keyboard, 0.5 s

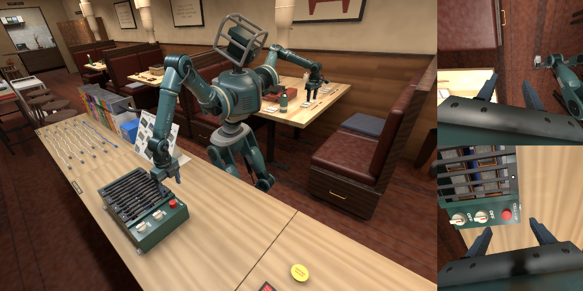R -263 619 673, 0 100 -1, 61 1 79, 80. L 590 593 1436, 0 100 1, -85 0 -52, 52. Base. Camera 814, -5 54 84, 100 9 0

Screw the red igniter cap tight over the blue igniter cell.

R> d10 r45 w13
